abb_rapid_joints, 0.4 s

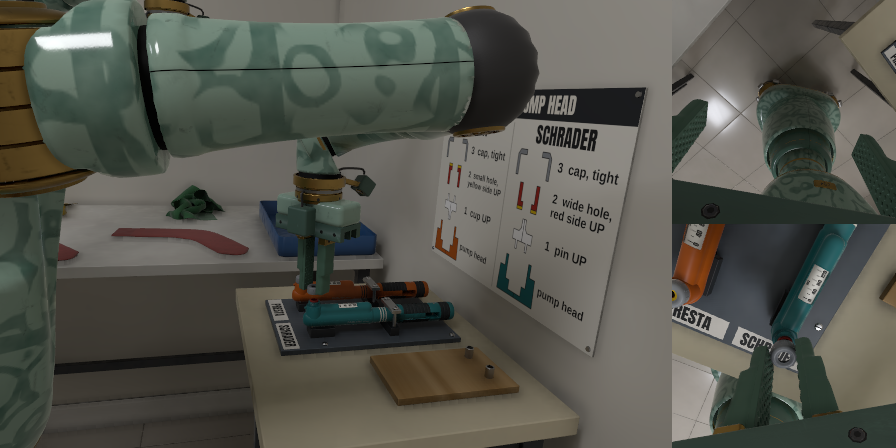R joints 111 38 -107 112 -114 92 -140, 461 -155 87, 0 0 -100, 9 -100 0, 19. L joints 137 40 -98 105 163 -122 107, 439 174 320, 0 0 -100, 0 -100 0, 110. Torso joints 263. Base. Camera -16 -592 330, 74 63 -24, 65 -75 6
T_ROB_R: MoveAbsJ [110.8,38.4,-107.3,112.1,-114.2,91.8,-140.2], vmax, fine, tool0;
T_ROB_R: g_MoveTo 18.8;
T_ROB_L: MoveAbsJ [137.4,40.0,-97.8,104.7,162.9,-121.7,107.1], vmax, fine, tool0;
T_ROB_L: g_MoveTo 110.0;
Set_torso [263.2];
Set_base [0.0,0.0,0.0];

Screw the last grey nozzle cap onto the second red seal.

T_ROB_R: MoveAbsJ [109.6,38.3,-107.8,111.9,-115.1,90.7,-139.6], vmax, fine, tool0;
T_ROB_R: g_MoveTo 10.7;
Set_base [-0.1,-0.1,0.0];
